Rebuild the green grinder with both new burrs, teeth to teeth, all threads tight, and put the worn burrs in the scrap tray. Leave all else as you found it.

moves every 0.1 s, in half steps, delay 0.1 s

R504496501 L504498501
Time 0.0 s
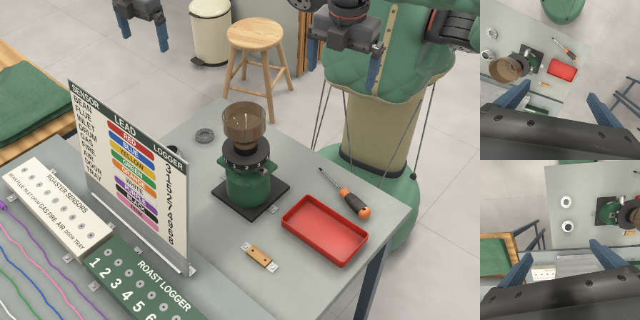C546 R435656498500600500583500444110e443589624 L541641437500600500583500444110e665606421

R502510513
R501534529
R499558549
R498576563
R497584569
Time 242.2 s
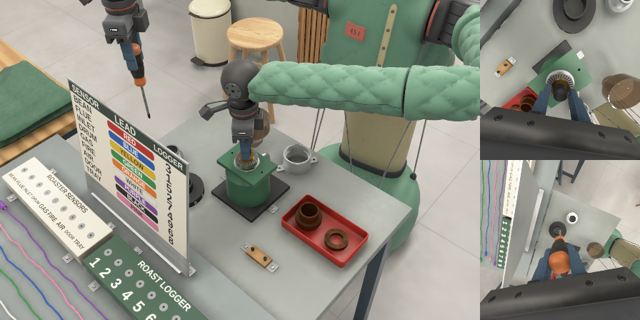C546 R435649467500600499517501599029e418632587 L493708454500600500497500600034e610631413

L502496502500382500500
L502496502500382500500e484468517
L504498501500380500500
L504496501500382500500
L504498501500382500500e484466521
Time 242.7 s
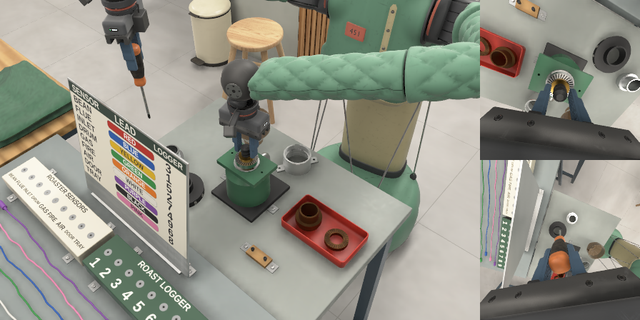C546 R435649467500600499517501599029e418632587 L492708454500600500411500546034e610620417

L502496500500384500500
L502496500500394500466
L502498500500432500500
hold
hold
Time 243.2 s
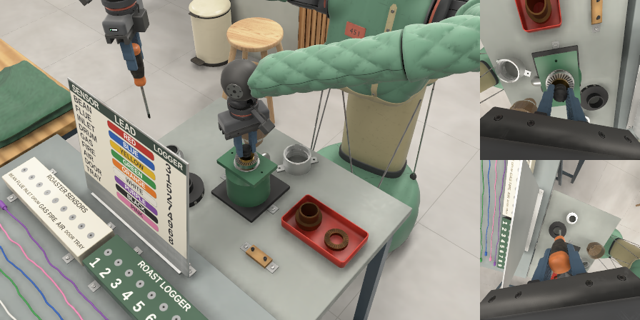C546 R435649467500600499517501599029e418632587 L492708454500600500410500457023e608610423

L504496501500510502500
L504498501500552502500
L504498501500594500500e494548477
L504498501500616500500
L504498501500618500500
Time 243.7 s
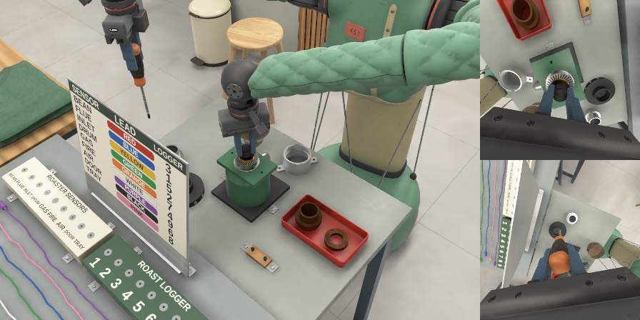C546 R435649467500600499517501599029e418632587 L492708454500600500401500489022e609614421

L504498501500620500500e495556475
L504498501500618500500
L504498501500618500500
L504498501500618500500e494552480
L504498501500618500500
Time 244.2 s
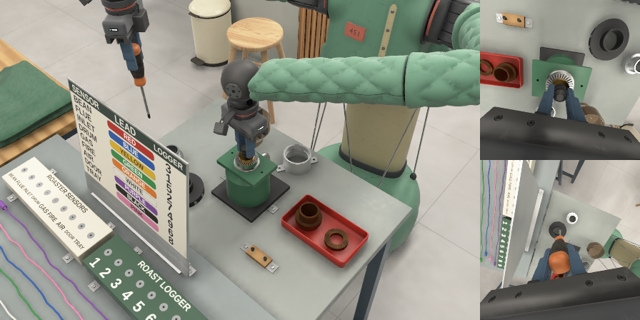C546 R435649467500600499517501599029e418632587 L492708454500600500442500582022e610626415

L504498501500620500500
L504498501500620500500e492546486
L504498501500614500500
L504498501500612500500
L504498501500612500500e494540489
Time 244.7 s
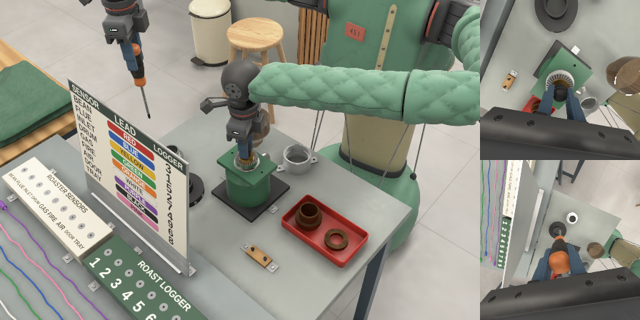C546 R435649467500600499517501599029e418632587 L492708454500600500543500590022e611635411

L504498501500614500500
L504498501500612500500
L504498501500614500500e491538492
L504498501500614500500
L504498501500614500500e491534494
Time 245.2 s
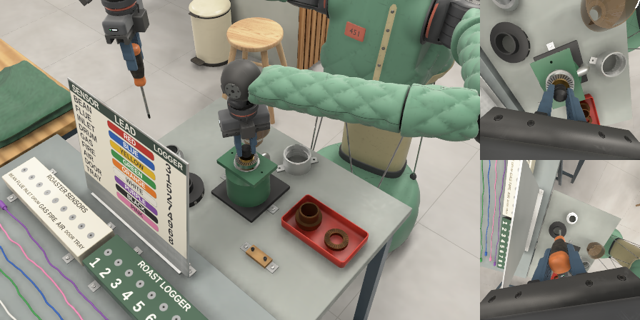C546 R435649467500600499517501599029e418632587 L492708454500600500599500511022e610643409

L504498501500612500500
L504498501500616500500e491530496
L504498501500612500500
L504498501500614500500
L504496501500594500500
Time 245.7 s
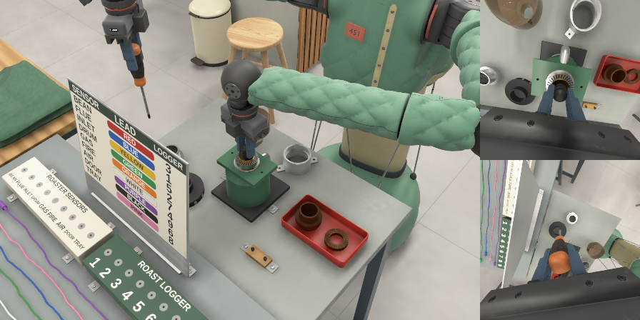C546 R435649467500600499517501599029e418632587 L492708454500600500562500421022e610649408

L504496501500552500500
hold
L504496501500502500500
Le491500502
hold
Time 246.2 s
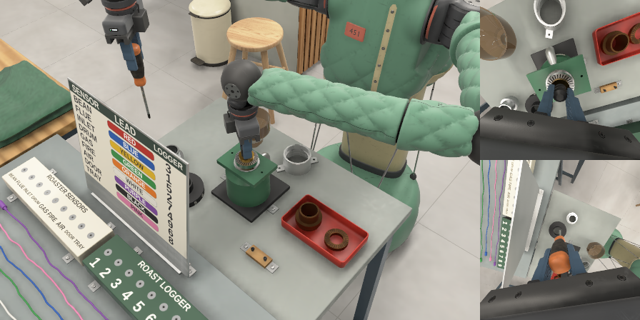C546 R435649467500600499517501599029e418632587 L492708454500600500523500403022e610652407

hold
L504496501500498500511
hold
hold
hold
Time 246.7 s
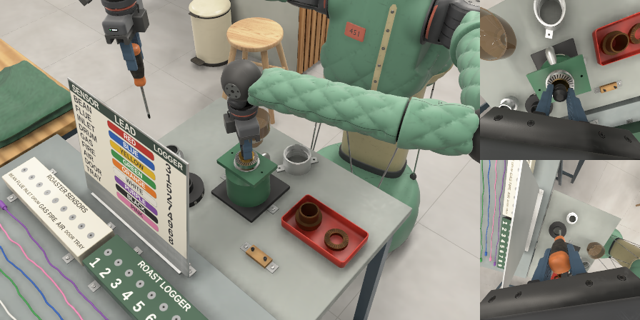C546 R435649467500600499517501599029e418632587 L493708454500600500523500403033e610651407

L502498500500480500500
L502498500500438500500
L502498502500402500500
L502498502500386500500e493484505
L502496500500388500500
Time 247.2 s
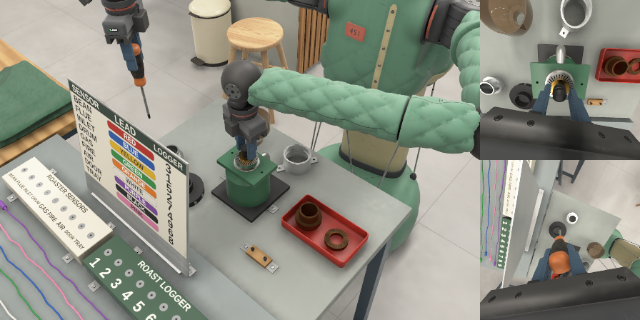C546 R435649467500600499517501599029e418632587 L493708454500600500566500425033e610650408

L504494501500388502500
L504498501500386502500e495486505
L504498501500386500500
L502496500500386500500
L502496502500388500500e493480507
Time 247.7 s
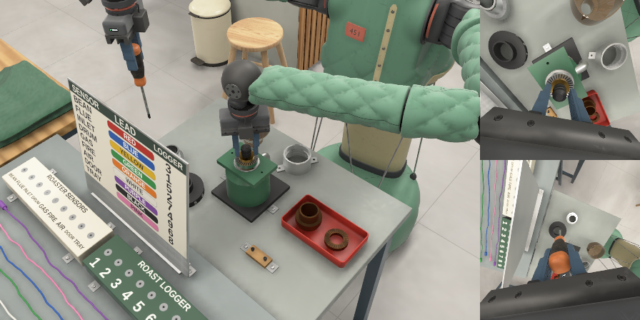C546 R435649467500600499517501599029e418632587 L493708454500600500598500518033e610643409

L502496500500388500500
L502496500500388502500
L504498501500388502500e492480509
L504496501500386500500
L502496500500384500500
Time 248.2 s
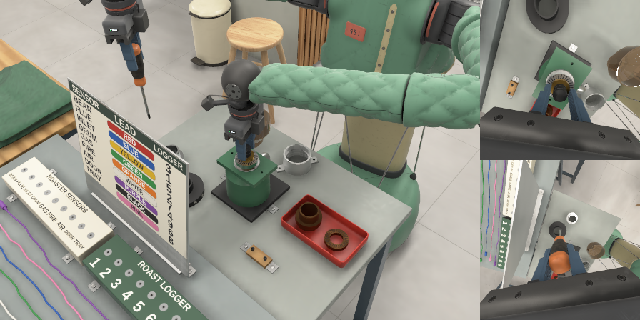C546 R435649467500600499517501599029e418632587 L493708454500600500537500593033e611636411

L502496500500382500500e490474512
L504498501500382502500
L504496501500384502500
L504498503500380500500e487470516
L502496500500380500500
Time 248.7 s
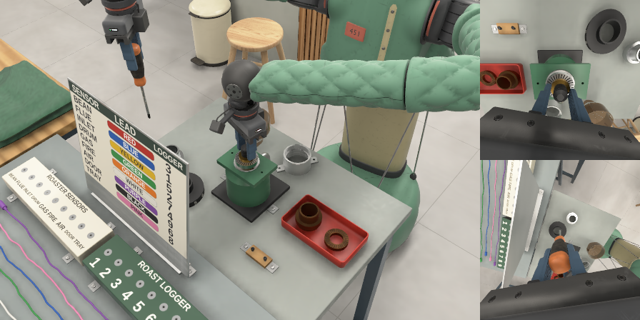C546 R435649467500600499517501599029e418632587 L493708454500600500437500578033e611627414

L502496500500382500500
L502496500500380500500e486466520
L502496500500382500500
L502496500500384502466
L504496501500414500500
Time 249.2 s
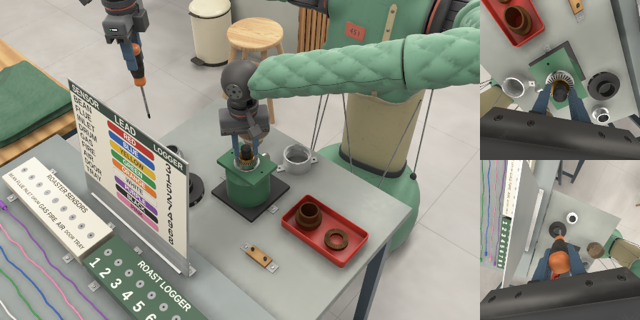C546 R435649467500600499517501599029e418632587 L492708454500600500402500482033e609615420

L504496501500462500500
hold
hold
L504496501500534500500e492522490
L504496501500580500500
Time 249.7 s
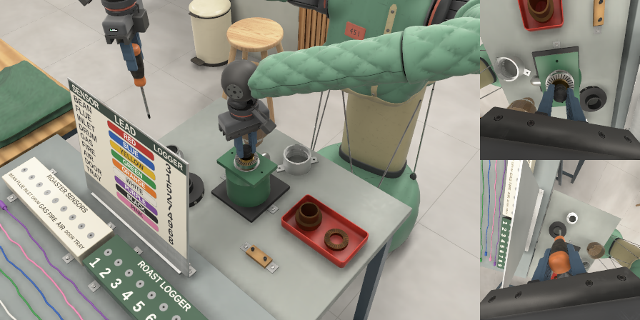C546 R435649467500600499517501599029e418632587 L492708454500600500409500458022e609611423

L504496501500610500500
L504496501500618500500e495558473
L504496503500622500500
L504496503500618500500
L504496503500618500500e492552480
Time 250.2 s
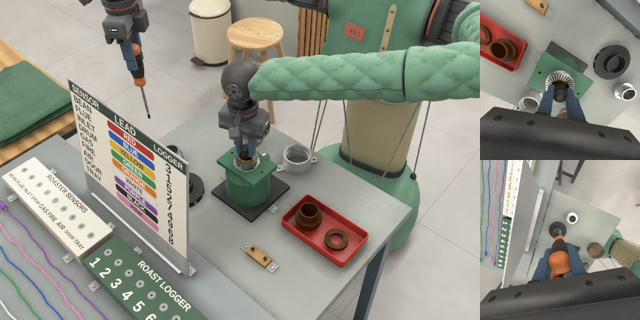C546 R435649467500600499517501599029e418632587 L492708454500600500415500552022e610621417

L504496501500620500500
L504496501500618500500
L504496501500620500500e490548486
L504496501500618500500
L504496501500616500500
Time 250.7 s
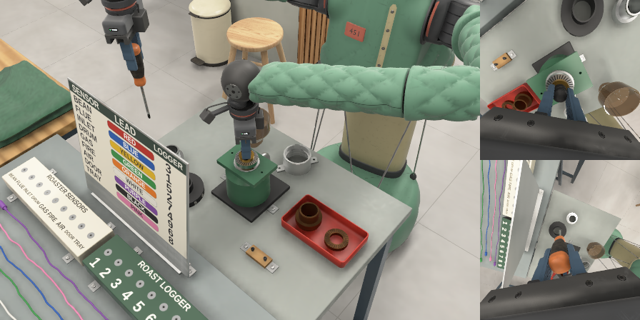C546 R435649467500600499517501599029e418632587 L492708454500600500506500600022e611632413

L504496501500612500500e490540490
L504496501500614500500
L504496501500612500500
L504496501500614500500e491536492
L504496501500614500500
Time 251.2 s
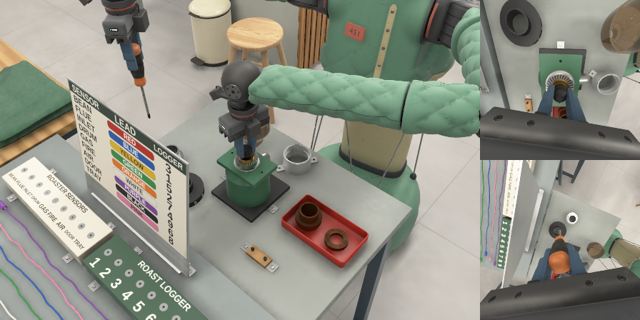C546 R435649467500600499517501599029e418632587 L492708454500600500588500548022e611640410

L504496501498612500500
L504496499498616500500e491534494
L504496501500612500500
L504496501500614500500
L502496500500612500500e491528496
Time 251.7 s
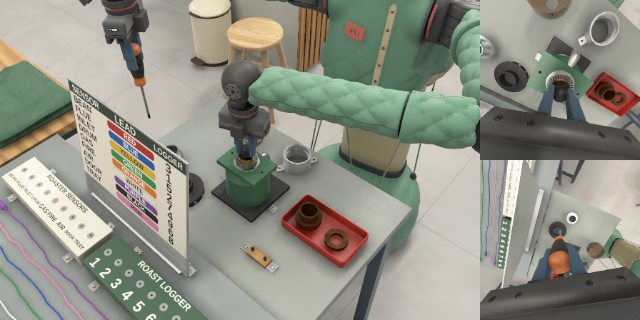C546 R435649467500600499517501599029e418632587 L492708454500600500586500450022e610647408

L502496500500612500500
L502496500500606500500
L502496500500568500500
L502496500500526500500
hold
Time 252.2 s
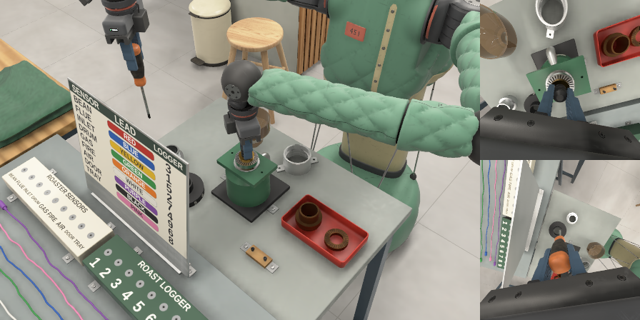C546 R435649467500600499517501599029e418632587 L493708454500600500524500403022e610652407

hold
L502496500500500500511
hold
hold
hold
L504496501500492500500
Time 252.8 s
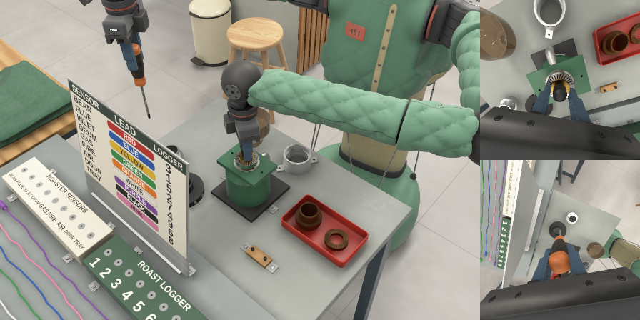C546 R435649467500600499517501599029e418632587 L492708454500600500523500403033e610653407

L504498501500454500500e493496503
L504498501500412500500
L502496502500392500500
L502496502500390500500e493484505
L504496501500388500500
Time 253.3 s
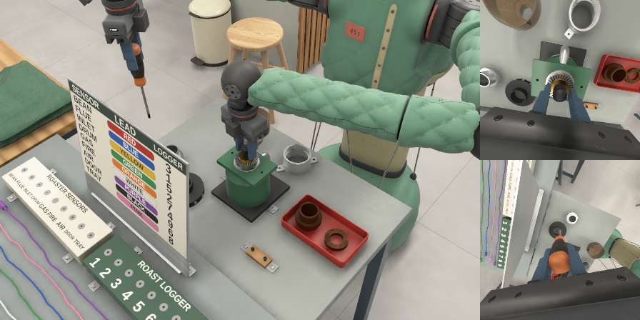C546 R435649467500600499517501599029e418632587 L492708454500600500575500434033e610650408

L504496501500386500500
L504498501500386502500e495486505
L502498500500388500500
L502496500500386500500
L502496500500386500500e490480508
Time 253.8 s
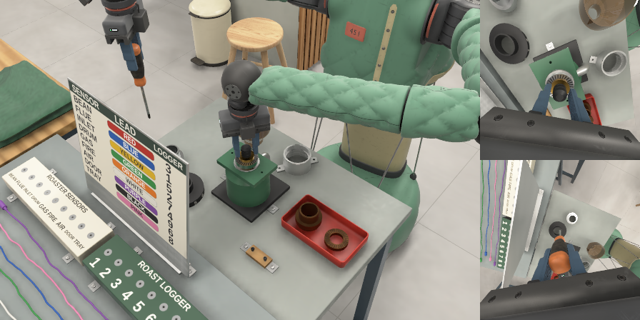C546 R435649467500600499517501599029e418632587 L492708454500600500596500529033e611643409

L504496501500388500500
L504496501500388502500
L504498501500386500500e492478509
L502496500500386500500
L502496500500384500500
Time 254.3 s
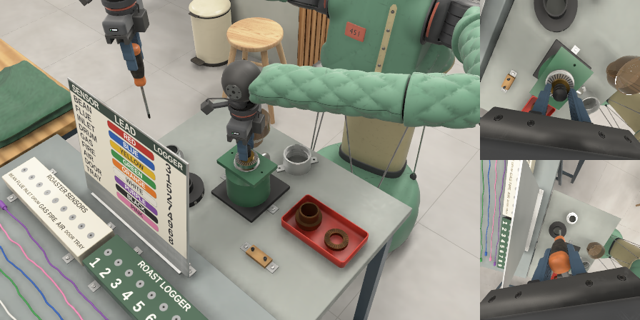C546 R435649467500600499517501599029e418632587 L493708454500600500525500597033e611635411

L502496500500380500500e490474512
L504498501500382500500
L502496500500382500500
L504498503500382500500e487470516
L502496500498380500500
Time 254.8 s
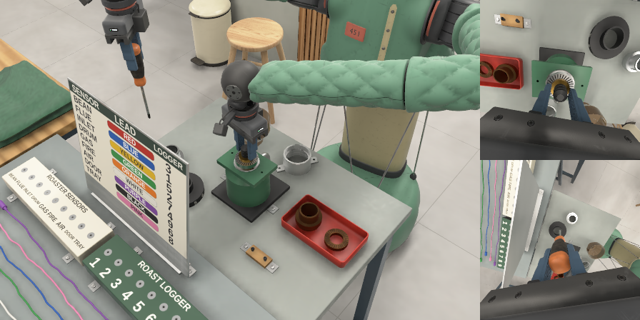C546 R435649467500600499517501599029e418632587 L493708454500600500428500569033e610627415

L502496502500382500500
L502496500500380502500
L504496499500382500500e485462524
L504496501500400500467
L502496502500444500500
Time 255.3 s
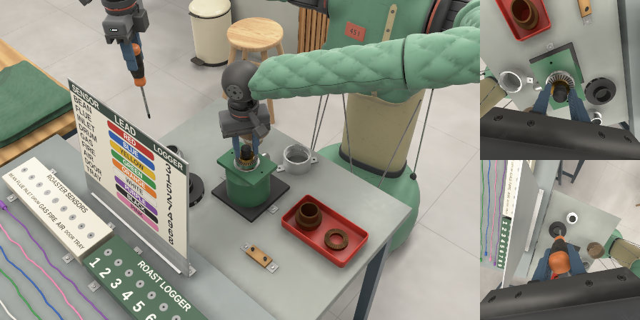C546 R435649467500600499517501599029e418632587 L493708454500600500405500470033e609615420

L502498500500480500500
hold
L504498501500518500500
L504498501500564500500
L504498501500602500500
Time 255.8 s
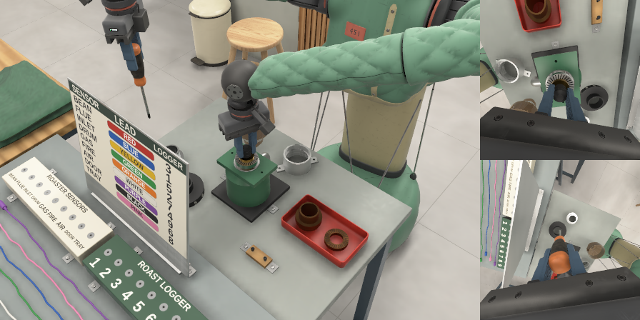C546 R435649467500600499517501599029e418632587 L492708454500600500407500464022e609612422

L504498501500618500500
L504498503500618500500e492554476
L504498503500620500500
L504498503500620500500
L504498501500620500500e491552482
